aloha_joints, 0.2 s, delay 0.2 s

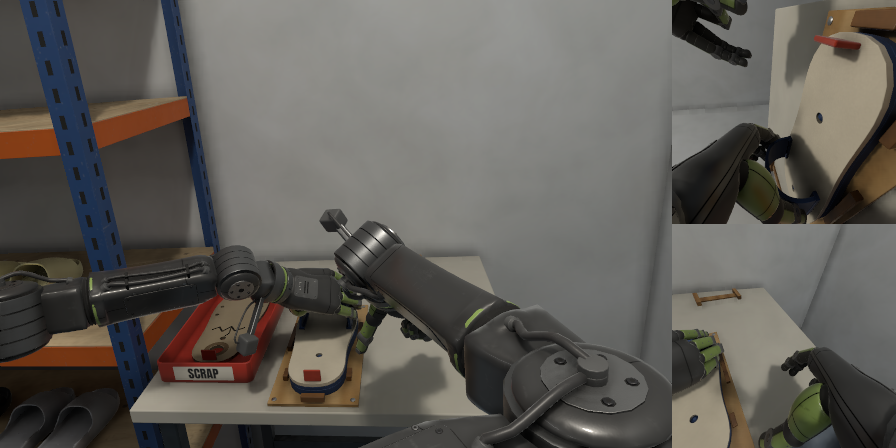R joints 96 54 -94 99 -119 67 -84, 593 -256 899, 19 35 -92, 81 -59 -6, 85, tips 15 -3 124, 23 96 125, 6 97 125, -10 40 66, -21 39 60. L joints 81 -4 -84 46 55 -35 -31, 708 -106 851, 71 16 -69, -22 98 0, 83, tips 12 2 124, 19 -97 125, 2 -95 125, -13 -88 122, -27 -92 108. Torso joints 298. Base. Camera -15 -421 1299, 88 34 -33, 33 -94 -8
[1.418, -0.070, -1.475, 0.799, 0.967, -0.613, -0.547, 0.86, 0.012, 0.002, 0.124, 0.019, -0.097, 0.125, 0.002, -0.095, 0.125, -0.013, -0.088, 0.122, -0.027, -0.092, 0.108, 1.677, 0.943, -1.638, 1.726, -2.080, 1.170, -1.465, 0.89, 0.015, -0.003, 0.124, 0.023, 0.096, 0.125, 0.006, 0.097, 0.125, -0.010, 0.040, 0.066, -0.021, 0.039, 0.060, 0.298, 0.000, 0.000, 0.000]

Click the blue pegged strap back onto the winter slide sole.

[1.432, -0.069, -1.469, 0.804, 0.987, -0.641, -0.569, 0.71, 0.019, -0.065, 0.107, 0.020, -0.059, 0.123, 0.004, -0.076, 0.124, -0.013, -0.088, 0.122, -0.027, -0.092, 0.108, 1.679, 0.944, -1.637, 1.733, -2.082, 1.174, -1.461, 0.89, 0.015, -0.004, 0.124, 0.023, 0.097, 0.125, 0.007, 0.097, 0.125, -0.010, 0.040, 0.067, -0.021, 0.039, 0.059, 0.298, 0.000, 0.000, 0.000]
